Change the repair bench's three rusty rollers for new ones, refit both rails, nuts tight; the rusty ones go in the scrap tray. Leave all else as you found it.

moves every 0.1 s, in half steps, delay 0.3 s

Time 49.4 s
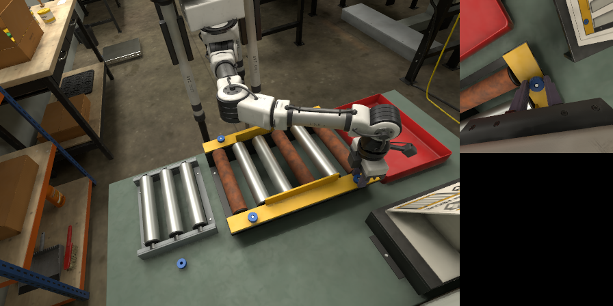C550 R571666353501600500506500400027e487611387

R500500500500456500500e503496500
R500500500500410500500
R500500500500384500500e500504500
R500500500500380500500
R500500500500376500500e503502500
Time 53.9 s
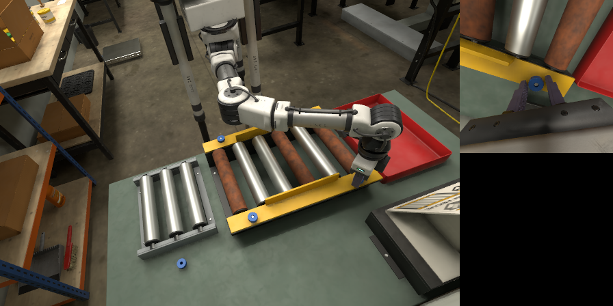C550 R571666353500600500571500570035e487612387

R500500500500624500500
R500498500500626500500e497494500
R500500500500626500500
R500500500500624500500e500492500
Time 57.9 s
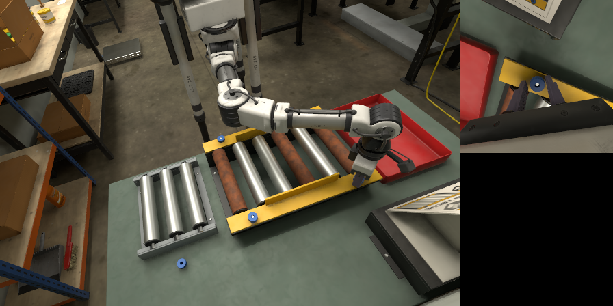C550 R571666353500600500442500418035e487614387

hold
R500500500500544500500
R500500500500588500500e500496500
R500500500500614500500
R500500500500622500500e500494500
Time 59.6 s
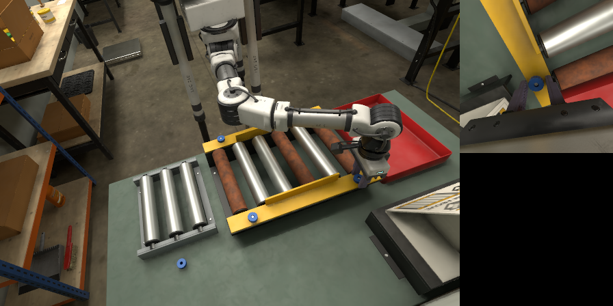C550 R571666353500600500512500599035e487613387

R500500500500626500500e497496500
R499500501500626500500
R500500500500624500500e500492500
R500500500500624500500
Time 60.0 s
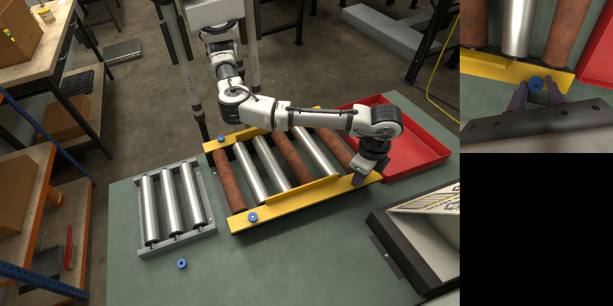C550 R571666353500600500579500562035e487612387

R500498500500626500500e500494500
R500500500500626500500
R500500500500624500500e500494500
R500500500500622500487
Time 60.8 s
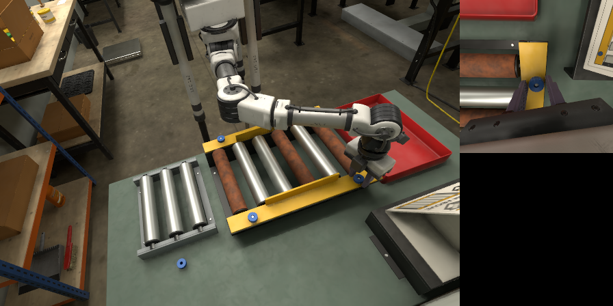C550 R571666353500600500543500410035e487611387

R500500500500390500500e500504500
R500500500500378500500
R500500500500376500494e500504500
R500500500500376500500e500502500
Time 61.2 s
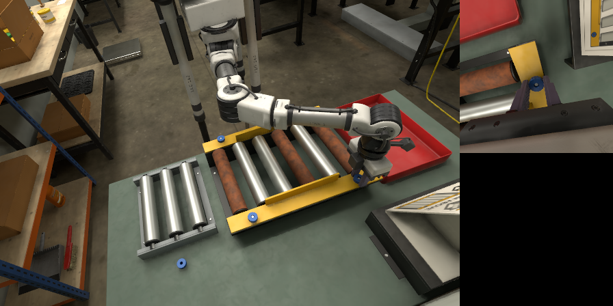C550 R571666353500600500536500407027e487611387

R500500500500374500500
R500500500500374500500e500504500
R501500501500374500500
R501500501500374500500e503500500
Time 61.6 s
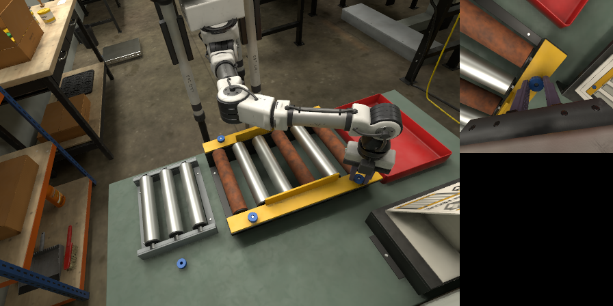C550 R571666353500600500595500468027e487611387

R501500501500374500500
R500500500500376500500e500500500
R501500501500376500500
R501500501500374500500e500502500
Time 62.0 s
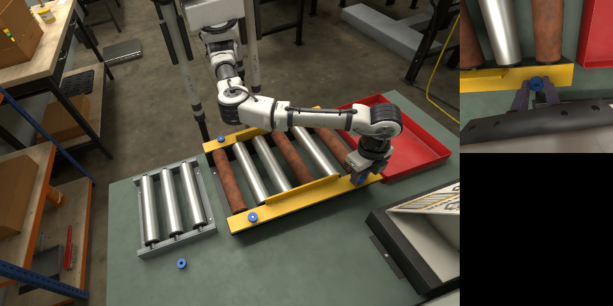C550 R571666353500600500584500554027e487612387

R501500501500374500500
R501500501500374500500e500500500
R501500501500374500500
R501500501500374500500e500500500
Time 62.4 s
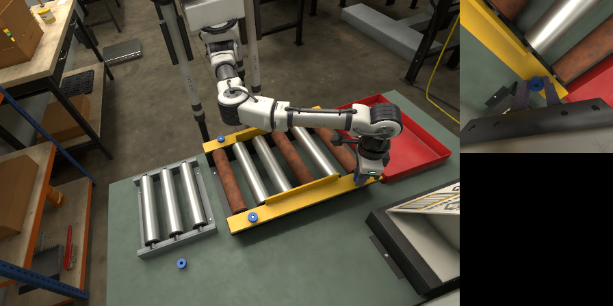C550 R570666353500600500510500600027e487613387

R501500501500376500500
R501500501500376500500e500498500
R501500501500374500500
R501500501500374500500
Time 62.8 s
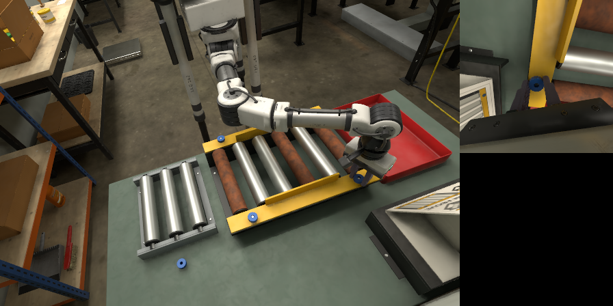C550 R571666353500600499428500569027e487613387

R501500501500374500500e500502500
R501500501500378500514
R501500501500396500508
R501500501500426500500e500500500
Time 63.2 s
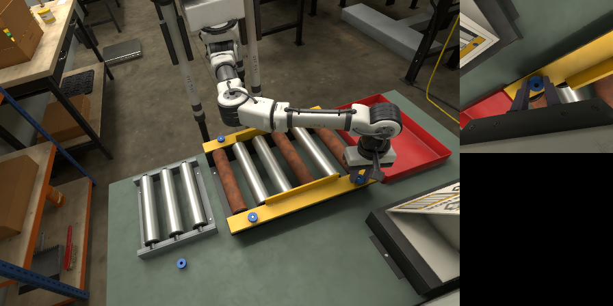C550 R571666353500600499401500487027e487614387

R501500501500498500500
R499500499500568500500e500492500
R499502499500610500500
R499500499500622500500
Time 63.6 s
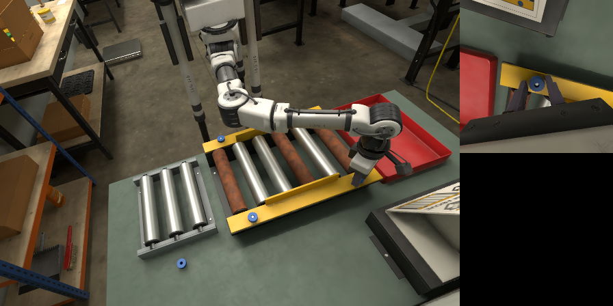C550 R571666353500600500435500424041e487614387

R500500500500624500500e503498500
R500500500500624500500
R500498500500626500500e503494500
R499500501500626500500
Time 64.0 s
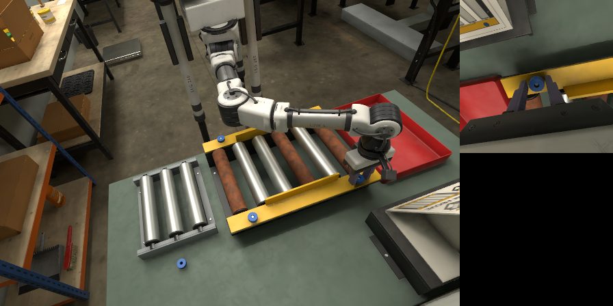C550 R571666353500600499402500479035e487614387

R500500500500626500500e503494500
R500502500501624499500
R500500500500624500500e503496500
R500500500501626501500
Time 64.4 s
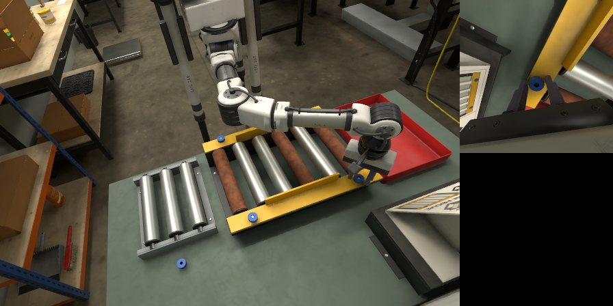C550 R571666353500600499422500563035e487613387

R500498500500626500500e503492500
R500500500500626500500
R500500500500624500500e500496500
R500502500500624500500
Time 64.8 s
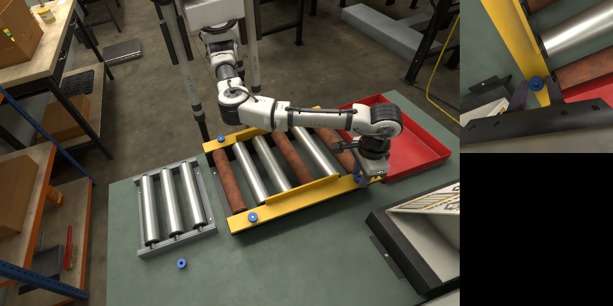C550 R571666353500600500501500600035e487613387

R500500500500624500500e500496500
R500500500500626500500
R500500500500626500500e500496500
R500500500500626500500e496490502
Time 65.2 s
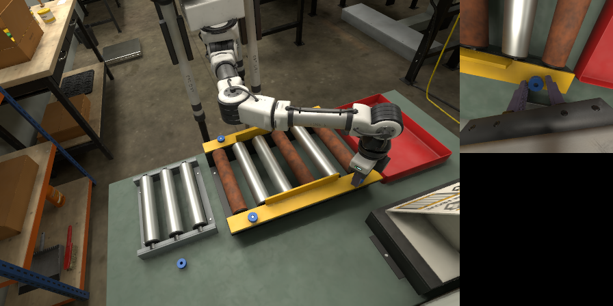C550 R571666353500600500579500562035e487612387

R500500500500624500500
R500498500500624500500
R500500500500626500500e500496500
R500500500500622500487
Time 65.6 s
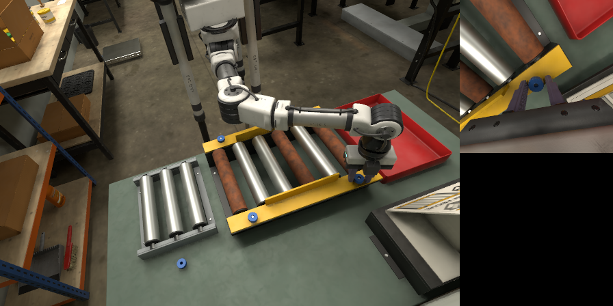C550 R571666353500600500597500476035e487611387

R500500500500604500500e496492502
R500502500500580500500
R500500500500546500500
hold
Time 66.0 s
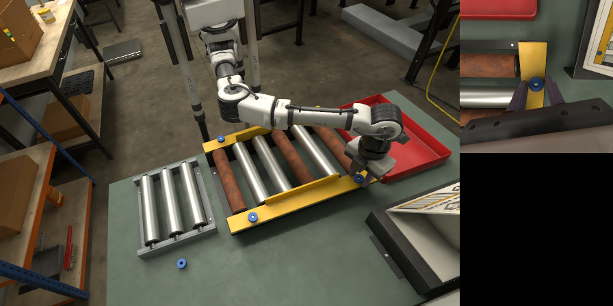C550 R571666353500600500543500410035e487610387

hold
R500500500500500500500
hold
hold
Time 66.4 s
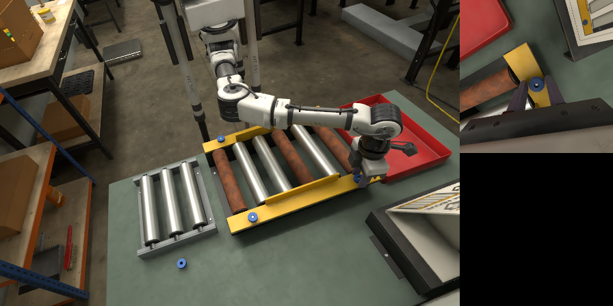C550 R571666353500600500506500400029e487610387

R500500500500456500495
R500500500500410500500e500502500
R500500500500386500500
R500500500500380500500e503500500
R500500500500376500500
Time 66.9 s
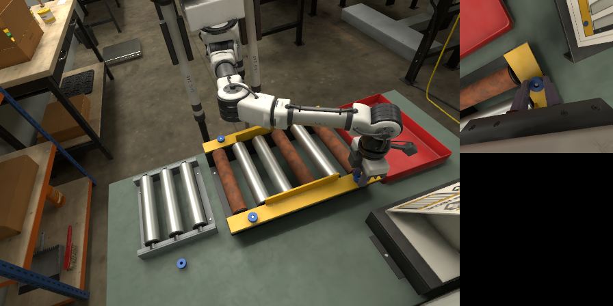C550 R571666353500600500517500401026e487610387

R500500500500374500500e500504500
R500500500501374499500
R500500500501374499500e497504500
R501500499501376499500
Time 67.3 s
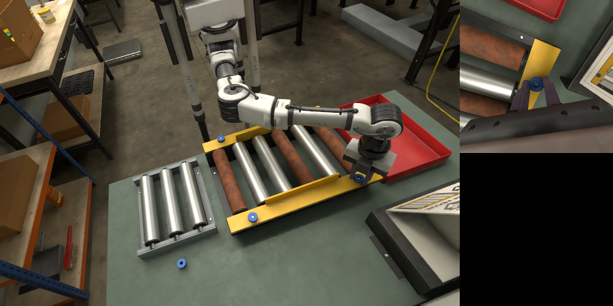C550 R571666353500600500585500448026e487611387

R501500499499376499500e497500500
R501500499499374499500
R501500499500374500500e499498501
R503500500500374500500
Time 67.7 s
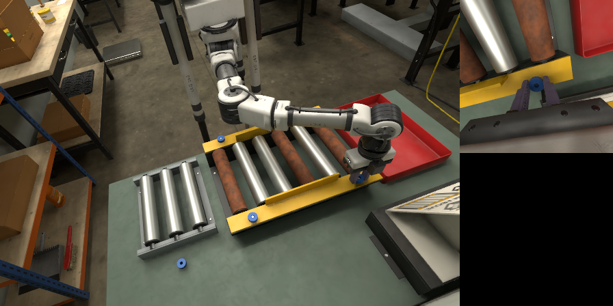C550 R571666353499600501594500534026e487612387

R503500500500374500500
R503500500501374499500e500504500
R503500500501376499500
R503500500500376500500e499496501
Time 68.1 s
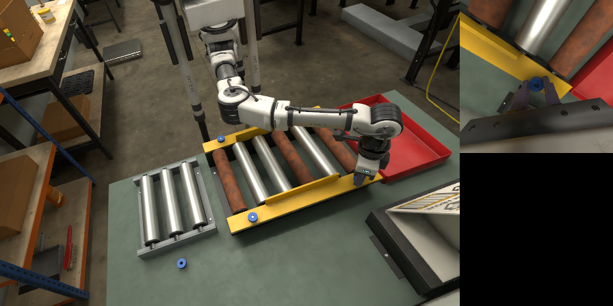C550 R570666353499600500532500595026e487612387

R501500501500374500500
R501500501501374499500e497502500
R501500501501374499500
R503500503500374500500e503500500
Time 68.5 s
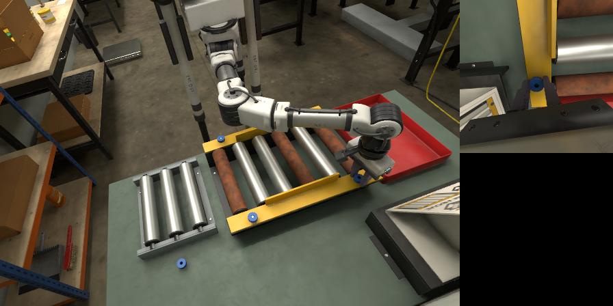C550 R570666353499600500446500584026e487613387

R503500503500374500500
R501500501501374499500e497500500
R501500501501378499514
R501500501500396500509
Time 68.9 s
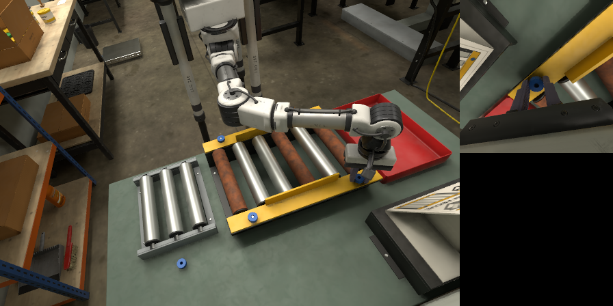C550 R571665353500600499400500498026e487614387

R501500501500428500500
R500500500500498500500e500496500
R499500501501568499500e494494500
R500500500500608500500
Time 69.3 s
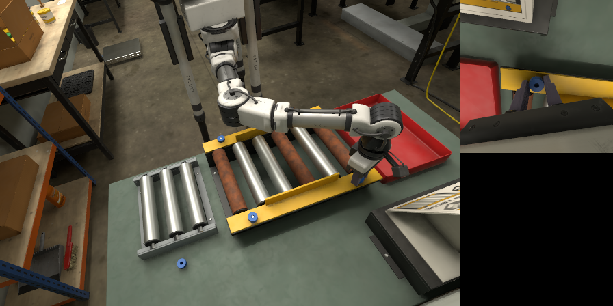C550 R571665353500600499431499427040e487614387

R500500500500622500500e500500500
R500500500500624500500
R499500499500626500500e500494500
R500500500500626500500
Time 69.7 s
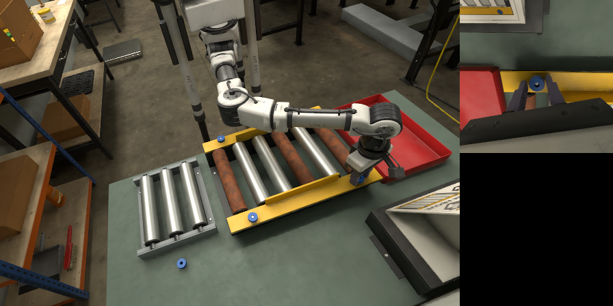C550 R571666353500600500410500457035e487614387

R500498500500626500500e503492500
R499500501500624500500
R500500500500624500500e503496500
R500500500500626500500
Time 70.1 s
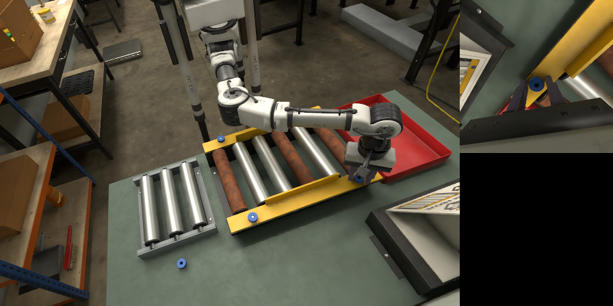C550 R571665353500600499416500554035e487613387

R500500500500626500500e503494500
R500500500500626500500
R500500500500624500500e503496500
R500500500501624499500
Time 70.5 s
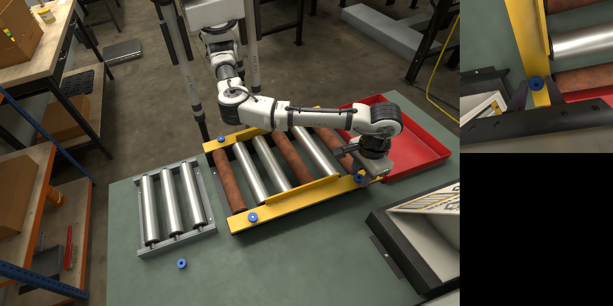C550 R571665353500600499479501598035e487613387

R500500500501626499500e501498499
R500500500500626500500
R500500500501624501500e501490501
R500502500500624500500
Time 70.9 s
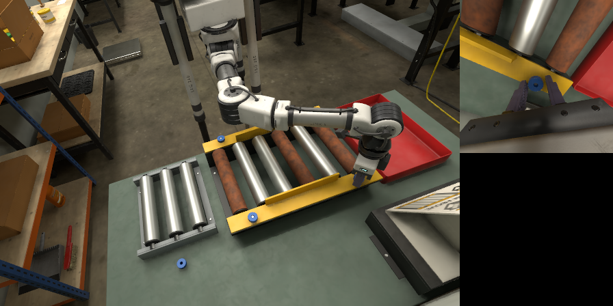C550 R571665353500600500563500578035e487612387

R500500500500626500500
R500500500500626500500e500496500
R500500500500626500500
R500498500500624500500e500492500
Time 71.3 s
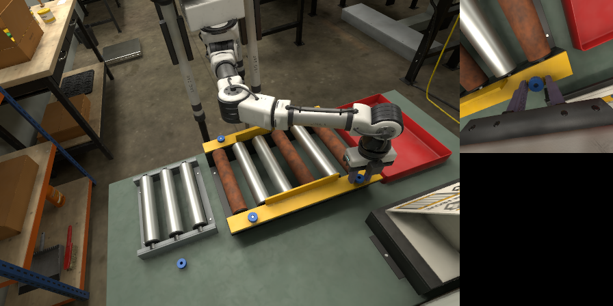C550 R571666353500600500600500499035e487611387

R500500500500620500487
R499500499500604500500e497494500
R500502500500574500500
R500500500500502500500
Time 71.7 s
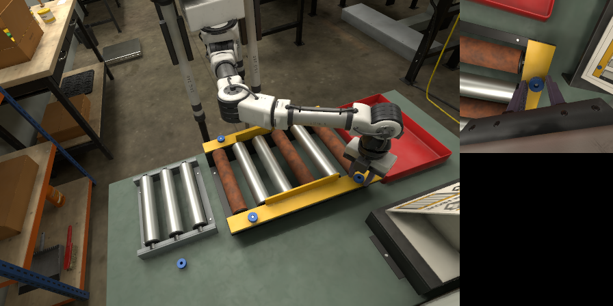C550 R571665353500600500561500421035e487611387

R500500500500432500500e500504500
R500500500500392500500
R500498500500378500494e503500500
R500498500500374500500
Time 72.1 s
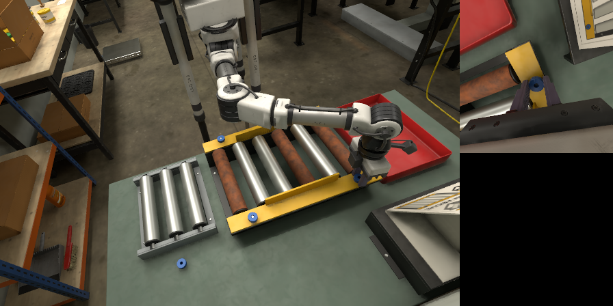C550 R571665353500600500519500402027e487610387

R500498500500374500500e503502500
R500498500501376499500
R500498500501376499500e500502500
R500498500500374500500
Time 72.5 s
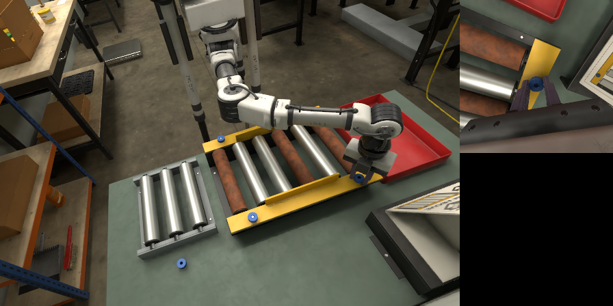C550 R571665353500600500585500448027e487611387

R501498499499374499500e500498500
R503498500500374497500
R503496500500374500500e499502501
R503496500500374500500
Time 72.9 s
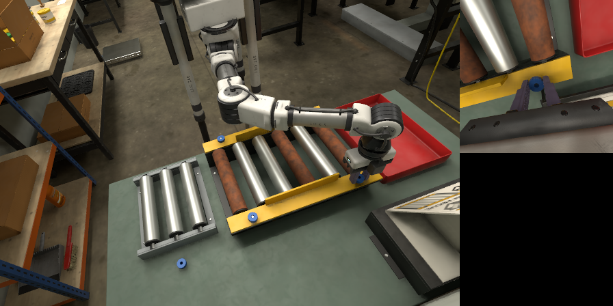C550 R571665353499600500594500534027e487612387

R503496500501376499500e499496501
R503496500500376497500
R503496500500374497500
R501496501500374500500e500502500
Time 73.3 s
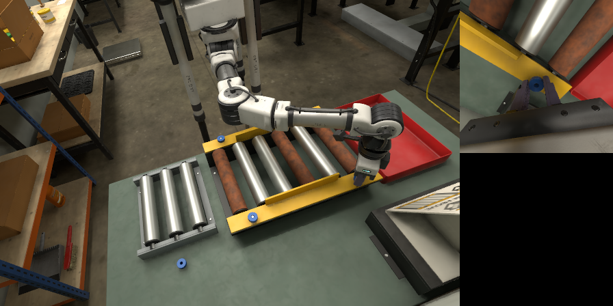C550 R570665353499600500521500598027e487612387

R501496501500374500500
R501496501501374499500e500496500
R501496501501374499500
R501498501500376500500
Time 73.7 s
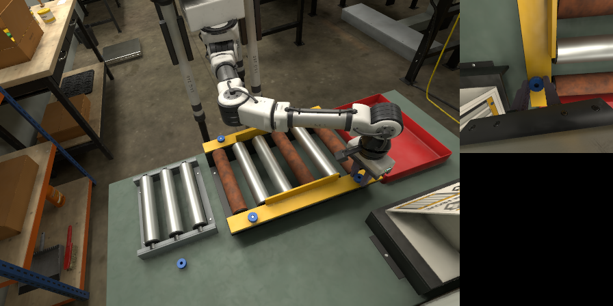C550 R570665353499600500446500584027e487613387

R501500501500376500500e500504500
R501500501500374500500
R501498501500378497500e499498499
R500500500501396499500
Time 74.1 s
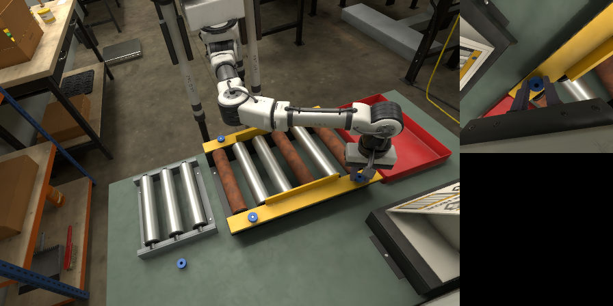C550 R571665353500600500400500510027e487614387

R500500500500420500500
R500500500500454500500
hold
hold
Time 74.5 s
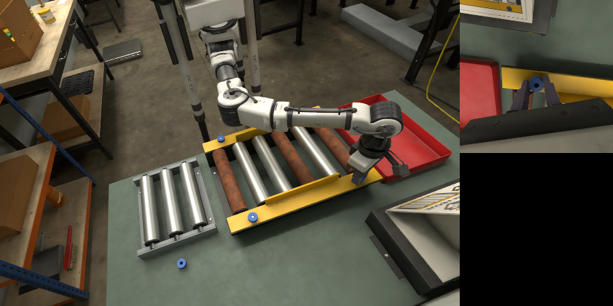C550 R571665353500600500427500432027e487614387

R500500500500500500500
hold
R500496500
R500478500e501480501
R496458499500504500500
R470444491500516500500
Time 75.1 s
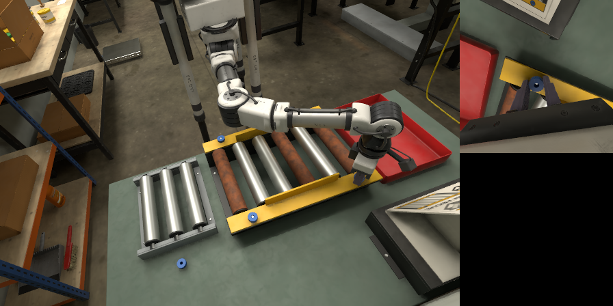C550 R571665353500600500442500418027e487614387

R439446477500530500500
R404464464500544500500
R386484458500552500500e408490498
R374496455501556501500e400496504
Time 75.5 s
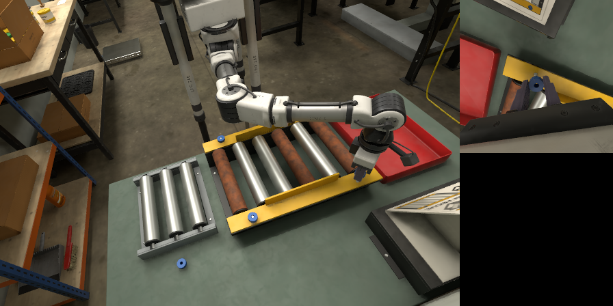C550 R569657353500600500439500421027e486610387

R374500455501556501500e407498508
R374502455500556500500e407500514
R374500455500554500500e416498516
R374498455500554500500e420498520
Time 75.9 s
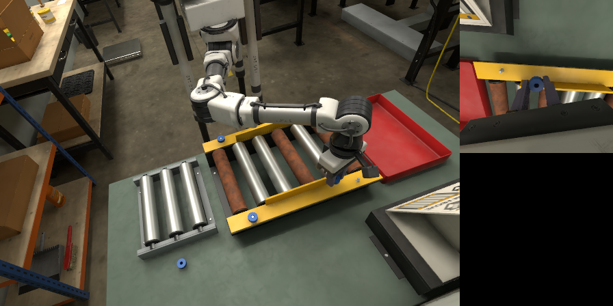C550 R546652344500600499415500447027e467608387

R376500454501556501500e428500523
R376500454501556501500e437498523
R376502454501556501500e441502524
R374500455499556501500e448498522
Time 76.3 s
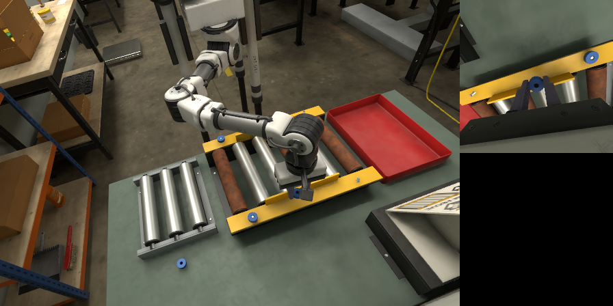C550 R520652335501600500401500485027e449608390

R374500455499556501500e455498521
R374500455500554500500e462496519
R376498454500554500500
R374500452499556501500
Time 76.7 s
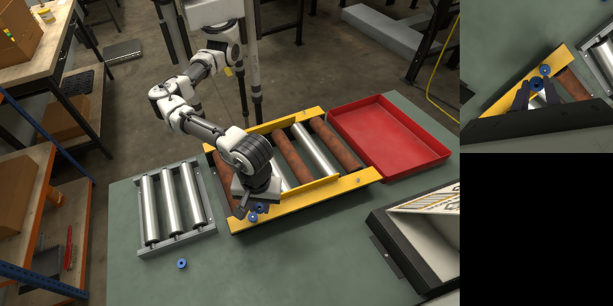C550 R494652326500600500403500525027e437608395

R376506454499556501500
R383526458500556500500e494506503
R396552462499554501500
R427584472499554501500
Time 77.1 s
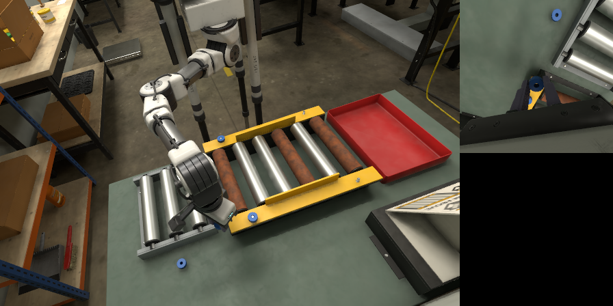C550 R467652317500600500421500561027e431608398

R460612484500552503500
R484616493501538501500
R499604499500522500500e500552500
R503582500e499538504
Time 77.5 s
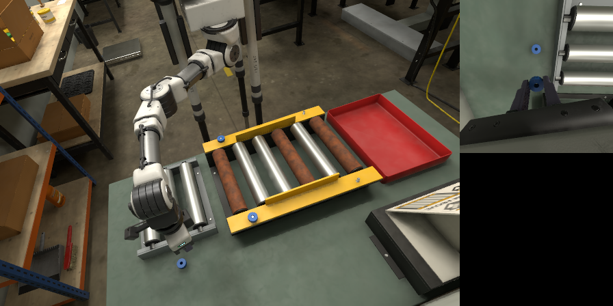C550 R446662309500600500451500587027e430612398

R501564501e499528504
R500544500
R500530500500502500500
R501514499
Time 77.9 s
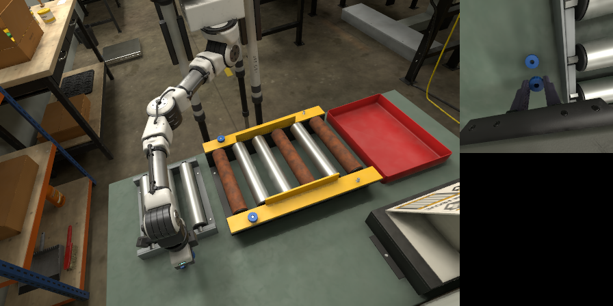C550 R444685308500600500469500595027e431624398

hold
hold
R500502500500498500514
R500502500500498500511
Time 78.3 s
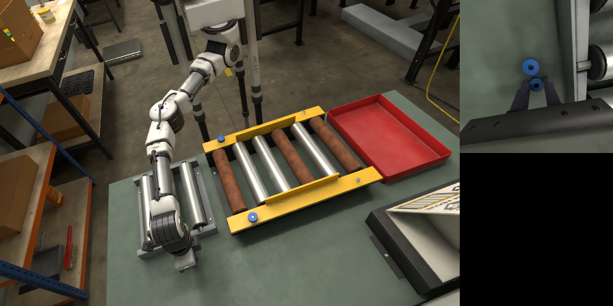C550 R444691308500600500470500595027e431626398

hold
hold
hold
hold
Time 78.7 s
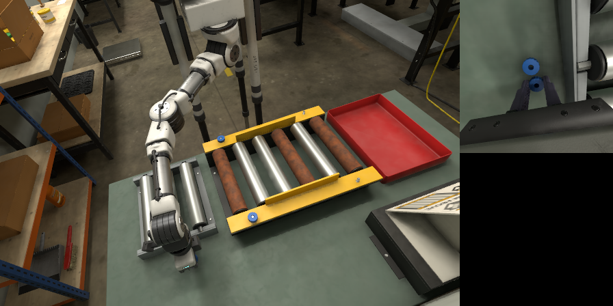C550 R444691308500600500469500595034e431626398

R501480501
R500448500
R500420500500512500500
R500410500500534500500
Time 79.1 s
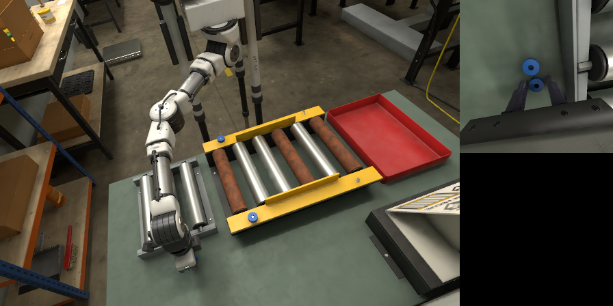C550 R444691308500600500469500595038e431626398

R503416500500560500500
R506430503500584500500e501456499
R513442507500596500500
R520446508500602500500
